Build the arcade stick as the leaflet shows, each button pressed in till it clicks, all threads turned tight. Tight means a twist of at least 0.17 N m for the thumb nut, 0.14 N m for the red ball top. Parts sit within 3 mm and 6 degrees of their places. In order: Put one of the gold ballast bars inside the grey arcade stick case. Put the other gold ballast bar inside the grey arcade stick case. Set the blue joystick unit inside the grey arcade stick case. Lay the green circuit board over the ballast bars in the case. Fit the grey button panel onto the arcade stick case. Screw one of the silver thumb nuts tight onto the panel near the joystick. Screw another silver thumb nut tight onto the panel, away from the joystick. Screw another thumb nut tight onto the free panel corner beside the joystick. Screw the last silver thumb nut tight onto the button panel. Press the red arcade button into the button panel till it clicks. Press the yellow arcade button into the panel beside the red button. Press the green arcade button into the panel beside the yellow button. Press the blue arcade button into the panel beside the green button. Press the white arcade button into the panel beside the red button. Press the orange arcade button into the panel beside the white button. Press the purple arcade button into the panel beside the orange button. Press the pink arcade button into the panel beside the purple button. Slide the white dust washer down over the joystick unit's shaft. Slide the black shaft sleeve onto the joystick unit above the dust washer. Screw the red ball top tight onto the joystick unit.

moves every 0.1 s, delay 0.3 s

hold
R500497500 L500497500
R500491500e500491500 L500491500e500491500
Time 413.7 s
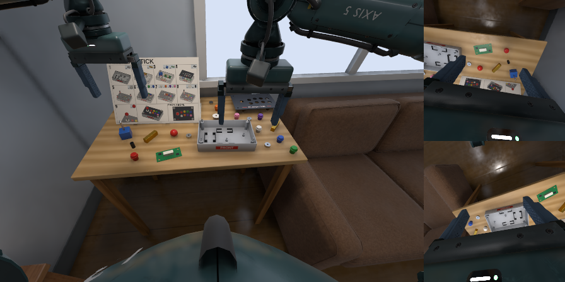C544 R520556323501600500400501502110e590512298 L442548341499600500400499502110e394504285

R500485500e500485500 L500485500e500485500
R500485500e500484500 L500485500e500483500
R500492500e500491500 L500492500e500491500
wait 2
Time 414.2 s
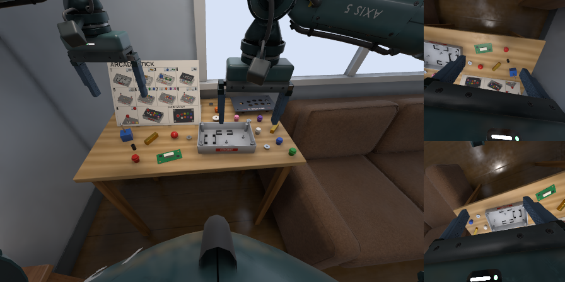C544 R520555323501600500400501502110e590513298 L442548341499600500400499502110e394505285

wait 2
B501499501
B508497506
B520492516
B533487526
B544482535
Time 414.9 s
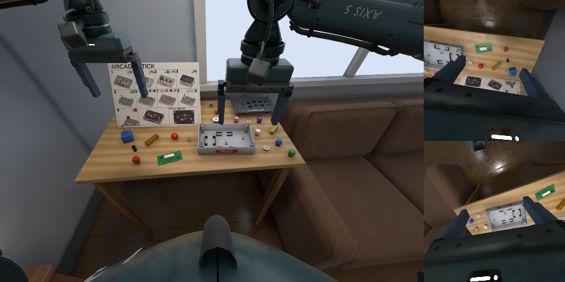C544 R520555323501600500400501502110e590512298 L442548341499600500400499502110e394504285

B552479542
B558478546
B562477549
B561477548
B558478546
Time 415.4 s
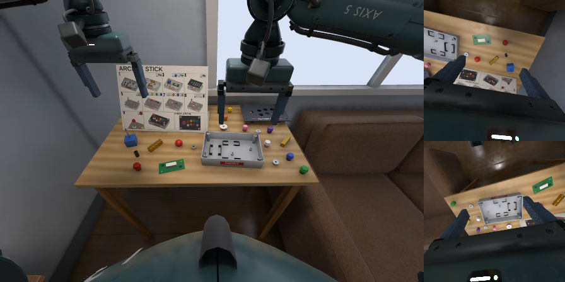C544 R520555323501600500400501502110e590512298 L442548341499600500400499502110e394504285

B552480541
B543483535
B532487527
B520492517
hold
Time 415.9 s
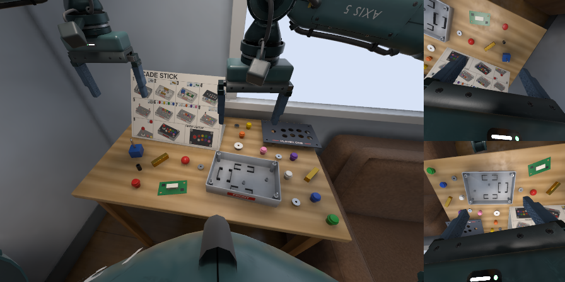C544 R520556322501600500400501502110e590512297 L442548341499600500400499502110e394504285

hold
hold
hold
hold
hold
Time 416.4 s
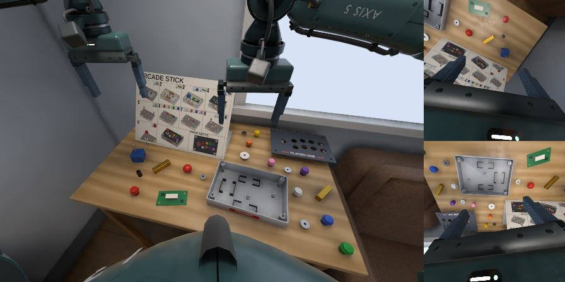C544 R520556323501600500400501502110e590512297 L442548341499600500400499502110e394504285

hold
R504503499500509500500
R511509499500519500500
R526520498500531500500
R541531497500540500476
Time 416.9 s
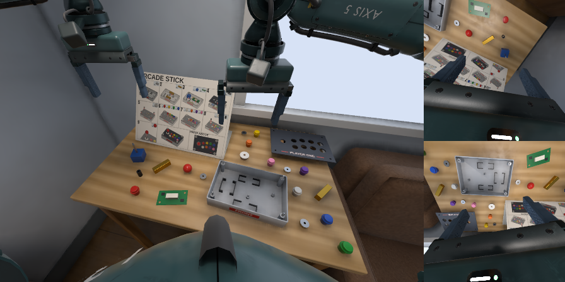C544 R520555323501600500400501502110e590512298 L442548341499600500400499502110e394504285

R550538496500545500500
R553541495500545500500e543517471
R552541495500545500500
R553541495500547500500
R553541496500549500500
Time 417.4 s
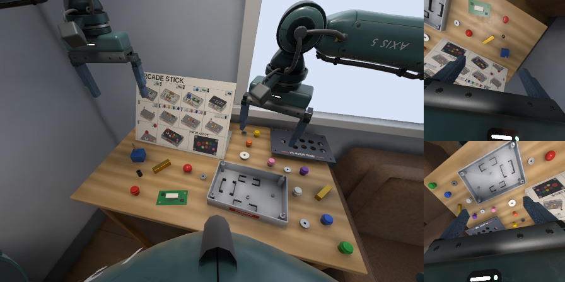C544 R535567321500600500417500556110e604518291 L442548341499600500400499502110e394504285

R554541496500550500500
R553540495500549500500
R553540495500547500500
R553541495500545500500e516514467
R551541496500543500500
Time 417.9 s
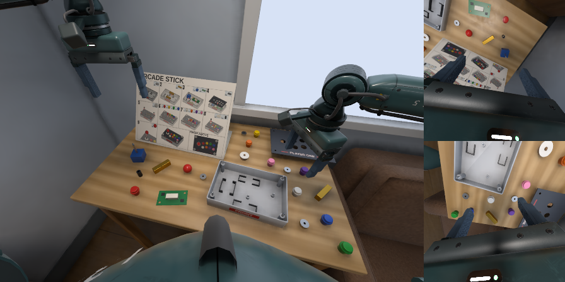C544 R563589319500600500487500599086e623529273 L442548341499600500400499502110e394504285

R544538497500540499500
R535535497500535499500
R521526498500526500500
R510518499500518500500
R503509500500509500500
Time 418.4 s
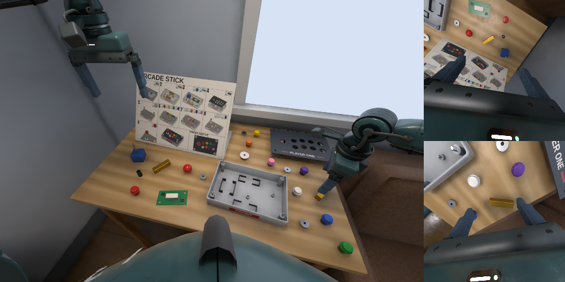C544 R589609317500600500562500578086e631536257 L442548341499600500400499502110e394504285

hold
hold
hold
hold
R499507499
